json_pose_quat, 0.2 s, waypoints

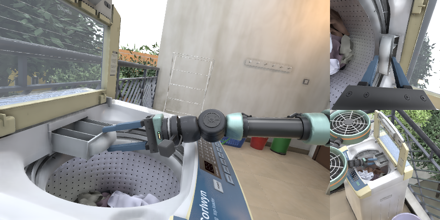R 485 -273 853, 66 -67 -35, 25 -25 94, 38. Camera 641 113 1040, -61 -76 -22, -79 58 17
{"arm": {"position": [0.485, -0.273, 0.853], "rotation": [0.528, 0.759, 0.313, 0.217], "gripper": 0.038}}

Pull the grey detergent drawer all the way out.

{"arm": {"position": [0.479, -0.263, 0.854], "rotation": [0.511, 0.771, 0.315, 0.211], "gripper": 0.078}}
